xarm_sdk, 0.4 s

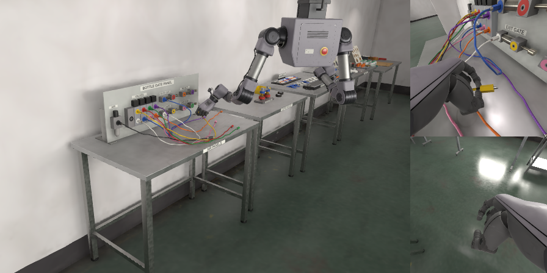R 268 -391 217, 53 -9 -84, -64 -69 -33, 12, tips 15 28 108, 23 65 109, 5 43 74, -11 40 66, -27 38 60. L 341 546 74, 37 19 -91, 56 -83 6, 0, tips 15 -36 108, 21 -52 110, 5 -45 62, -12 -43 56, -28 -40 51. Base. Camera -1803 998 764, 91 -21 -36, -21 -98 2
right.set_servo_cartesian([267.6, -391.3, 217.2, -158.7, -25.0, -52.1])
right.set_gripper_position(102)
right.move_thumb(15.2, 27.7, 107.9)
right.move_index(22.5, 65.1, 109.2)
right.move_middle(5.0, 43.4, 73.9)
right.move_ring(-11.3, 40.2, 65.9)
right.move_little(-27.1, 37.8, 59.5)
left.set_servo_cartesian([340.6, 546.1, 74.1, 176.5, -24.1, 35.4])
left.set_gripper_position(0)
left.move_thumb(14.6, -35.7, 107.9)
left.move_index(21.3, -52.0, 109.9)
left.move_middle(5.0, -45.1, 62.4)
left.move_ring(-11.7, -42.6, 55.7)
left.move_little(-27.7, -40.0, 50.5)
base.move(0.0, 0.0, 0.0)

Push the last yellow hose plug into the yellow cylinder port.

right.set_servo_cartesian([267.5, -391.3, 217.1, -158.8, -25.0, -52.1])
right.move_thumb(15.3, 27.8, 107.9)
right.move_index(22.3, 65.0, 109.2)
right.move_middle(5.0, 43.1, 73.4)
right.move_ring(-11.4, 39.9, 65.8)
right.move_little(-27.4, 37.8, 59.1)
left.set_servo_cartesian([348.8, 639.2, 68.2, 175.7, -25.1, 57.6])
left.move_thumb(17.0, -47.4, 102.7)
left.move_index(20.3, -40.9, 102.6)
left.move_middle(5.0, -44.9, 63.1)
left.move_ring(-11.5, -41.7, 56.3)
left.move_little(-27.5, -39.9, 50.7)
